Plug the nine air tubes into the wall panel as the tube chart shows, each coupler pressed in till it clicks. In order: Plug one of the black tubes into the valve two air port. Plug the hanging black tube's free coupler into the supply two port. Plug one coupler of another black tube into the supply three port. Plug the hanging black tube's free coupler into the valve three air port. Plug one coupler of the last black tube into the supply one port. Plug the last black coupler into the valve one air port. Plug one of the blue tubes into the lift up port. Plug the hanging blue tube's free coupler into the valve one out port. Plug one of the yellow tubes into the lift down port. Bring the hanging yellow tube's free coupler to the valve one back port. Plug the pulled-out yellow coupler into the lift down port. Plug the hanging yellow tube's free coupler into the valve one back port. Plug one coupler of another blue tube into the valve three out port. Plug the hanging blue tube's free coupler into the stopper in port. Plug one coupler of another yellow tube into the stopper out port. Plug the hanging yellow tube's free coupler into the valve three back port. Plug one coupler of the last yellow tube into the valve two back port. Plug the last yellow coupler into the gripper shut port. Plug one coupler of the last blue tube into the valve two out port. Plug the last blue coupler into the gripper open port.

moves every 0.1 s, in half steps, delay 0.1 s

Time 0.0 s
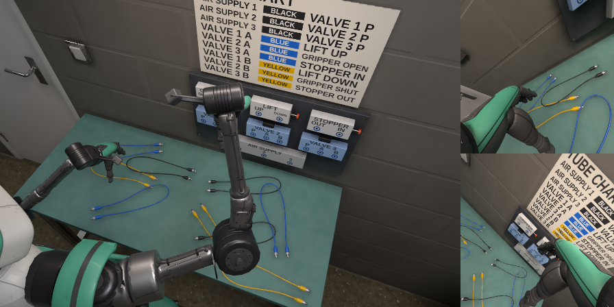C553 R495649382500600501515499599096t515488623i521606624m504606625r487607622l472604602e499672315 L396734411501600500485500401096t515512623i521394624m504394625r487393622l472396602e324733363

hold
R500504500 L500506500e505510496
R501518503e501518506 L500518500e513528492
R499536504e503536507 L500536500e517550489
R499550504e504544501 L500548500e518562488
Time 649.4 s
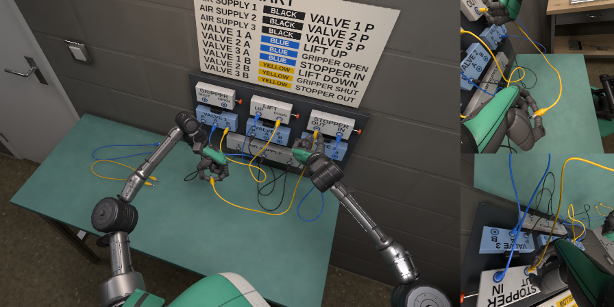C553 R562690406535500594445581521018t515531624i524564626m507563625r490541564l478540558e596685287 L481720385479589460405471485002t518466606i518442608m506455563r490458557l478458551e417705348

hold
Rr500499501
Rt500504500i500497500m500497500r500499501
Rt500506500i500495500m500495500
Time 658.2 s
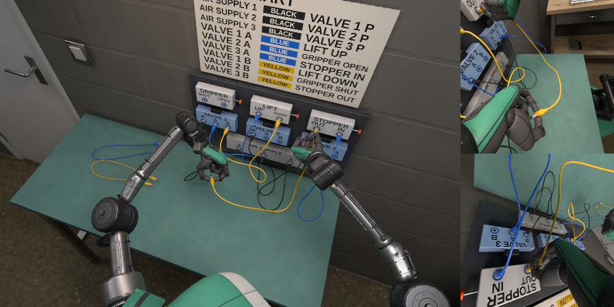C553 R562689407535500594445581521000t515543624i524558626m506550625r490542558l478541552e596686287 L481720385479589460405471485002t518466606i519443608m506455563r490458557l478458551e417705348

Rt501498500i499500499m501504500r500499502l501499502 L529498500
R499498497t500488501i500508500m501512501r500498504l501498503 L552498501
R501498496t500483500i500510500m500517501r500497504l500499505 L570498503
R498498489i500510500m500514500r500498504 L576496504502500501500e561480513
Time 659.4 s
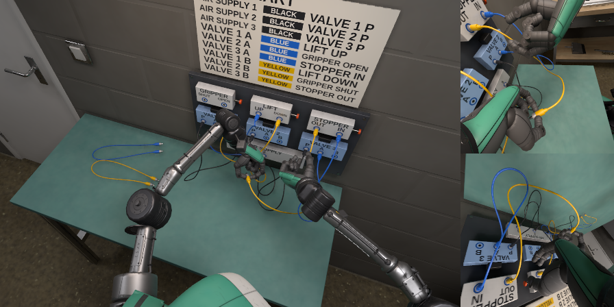C553 R548693388526499596443581516029t515525624i524569626m506569625r490540566l478539559e602686279 L510719386478589461406470485002t519466606i519443608m506455563r490457556l478458551e441700351

R424536448500474500500e507508493
R425538446500476500500e505506496 Lt500497499r500500501
R424538448502476501500e501508503
R422540454502474501500
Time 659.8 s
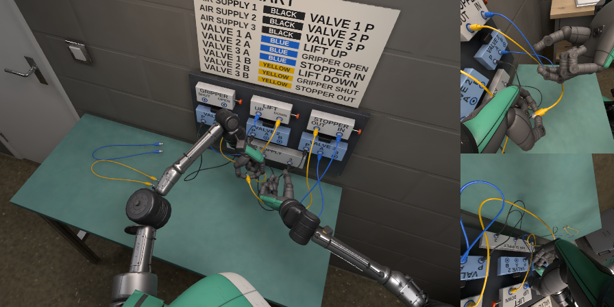C553 R531701377509498600441581507029t515525624i524568626m506569625r490540566l478539559e604688277 L510719386478589461406471485002t518466606i518443608m506455564r490457556l478458551e440700351

R420542469501474498500
R423542486500476500500
R437534497500482500500
R458524502500488500500
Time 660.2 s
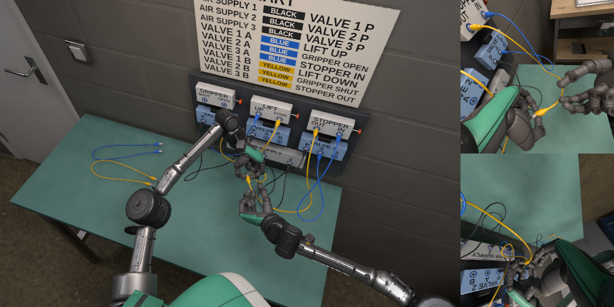C553 R514710371491498600441581497029t515525624i524568626m506569625r490540566l478539559e602691282 L510719386478589461406471485002t518466606i518443608m506455564r490457557l478458551e440700351

R477514499500492500500
R488506500
hold
hold
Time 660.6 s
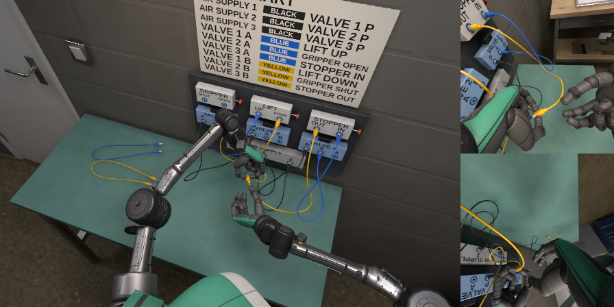C553 R509713372487497599441581494029t515525624i524568626m506569625r490540566l478539559e600692285 L510719386478589461406471485002t518466606i518443608m506455564r490457557l478458551e440700351

hold
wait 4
R499498523498492499500
R501496546494486498500
R502500549496490499500
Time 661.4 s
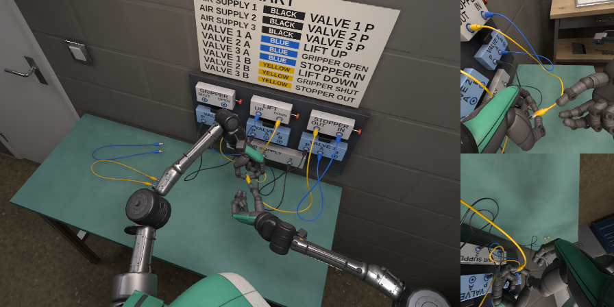C553 R509713375483499599442581491029t515525624i524568626m506569625r490540566l478539559e599692286 L510719386478589461406471485002t518466606i518443608m506455564r490457557l478458551e440700351

R504506538
R510512525
R513510516
R513510509
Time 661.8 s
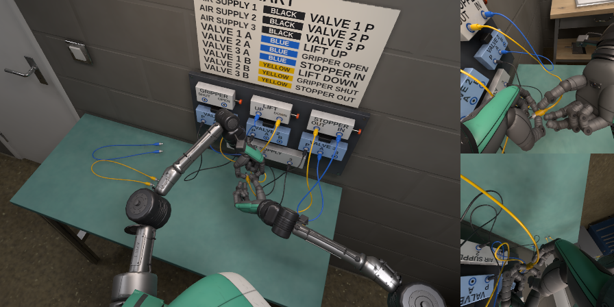C553 R510714382480500598442581488029t515525624i524568626m506569625r490540566l478539559e598693288 L510719387478589461406471485002t518466606i518443608m506455564r490457557l478458551e440700351

R509508504
hold
R500500500
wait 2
Rt500503500i500496500m500497500
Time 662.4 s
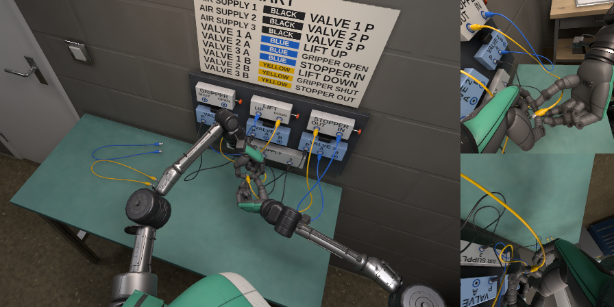C553 R512716384480500598442581489029t515525624i524568626m506569625r490540566l478539559e598694288 L510719386478589461406471485002t518466606i518443608m506455564r490457557l478458551e440700351

Rt500505500i500494500m500495500
Ri500494500m500495500
Rt500504500i500494500m500495500
Rt500504500i500494500m500495500
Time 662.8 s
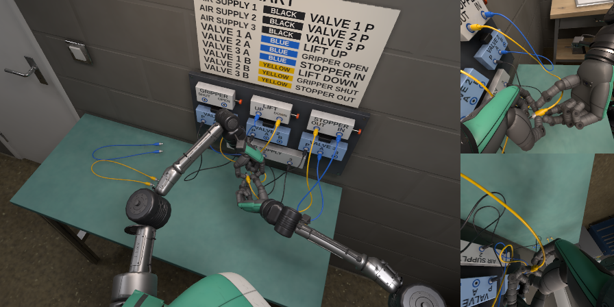C553 R512716384480500598442581489019t515530624i524562626m506564625r490540566l478539559e598694288 L510719386478589461406471485002t518466606i518443608m506455564r490457557l478458551e440700351

Rt500504500i500493500m500495500
Rt500504500i500493499m500495500
Rt500504500i499499499m500494500
Rt500504500m500494499
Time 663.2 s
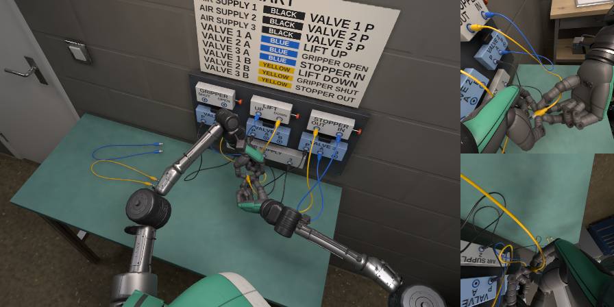C553 R512716384480500598442581488008t515534624i525556626m506559626r490540566l478539559e598694288 L510719386478589461406471485002t518466606i518443607m506455564r490457557l478458551e440700351

Rt500501500i499498500m500498499 Lt500496498i501504499m500500499
Rt500506498i499493499m499495497r500500499l501500499 Lt500495498i501505498r500500499
Rt501511496i499490497m499493496r500500497l501500497 Lt500494497i501506497
Ri499492497 Lt501495498i501505498
